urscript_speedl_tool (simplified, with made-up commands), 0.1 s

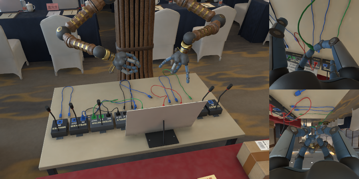R 13 740 1266, 86 48 16, 20 -62 76, 38, tips 0 -29 179, 29 0 179, 0 29 179, -29 0 179. L 290 813 1292, -28 96 -5, 55 20 81, 4, tips 0 11 161, 116 0 177, 1 -12 161, -121 0 176. Base. Camera 965, 0 60 80, 100 0 0

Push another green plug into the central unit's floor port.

right: speedl(in_tool([0.000, 0.000, 0.000, 0.00, 0.00, 0.00]), a=5)
right: rq_move(205)
right: set_thumb([0.000, 0.000, 0.000])
right: set_index([0.000, 0.000, 0.000])
right: set_middle([0.000, 0.000, 0.000])
right: set_ring([0.000, 0.000, 0.000])
left: speedl(in_tool([0.046, -0.004, -0.010, 0.17, 0.22, -0.63]), a=5)
left: rq_move(255)
left: set_thumb([0.000, 0.000, 0.000])
left: set_index([0.000, 0.000, 0.000])
left: set_middle([0.000, 0.000, 0.000])
left: set_ring([0.000, 0.000, 0.000])
set_base([0.000, 0.000, 0.00])
